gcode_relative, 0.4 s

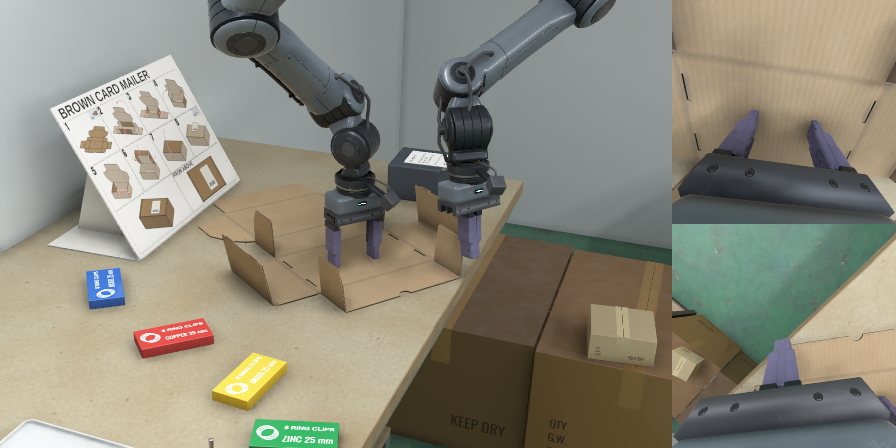R 180 -92 859, -14 0 -99, -1 100 0, 0. L 340 36 815, 0 0 -100, 5 100 0, 69. Base. Camera -870 853 1517, 77 -50 -40, -54 -84 1

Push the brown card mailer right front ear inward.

T1 G91 G1 X1.8 Y-0.7 Z-1.7
T2 G91 G1 X0.0 Y0.0 Z-1.5 A0.0 B0.0 C0.0 S70.1
